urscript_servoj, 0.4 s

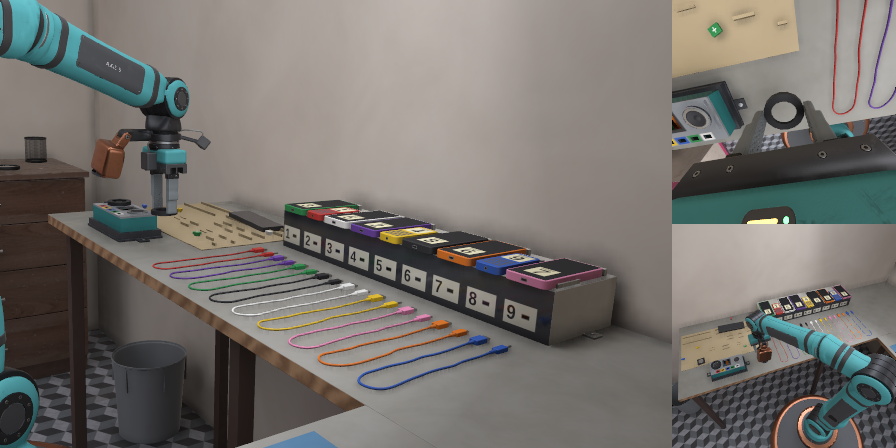R joints -50 -12 118 -1 74 -153, 360 355 94, 1 -1 -100, 40 -91 2, 54. Camera 289 -1099 360, 29 94 -20, 96 -29 5
servoj([-0.8779, -0.2014, 2.0562, -0.0149, 1.2919, -2.6758])
rq_move(131)

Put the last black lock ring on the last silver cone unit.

servoj([-1.0721, -0.0793, 1.9335, -0.0010, 1.2947, -2.8203])
rq_move(149)
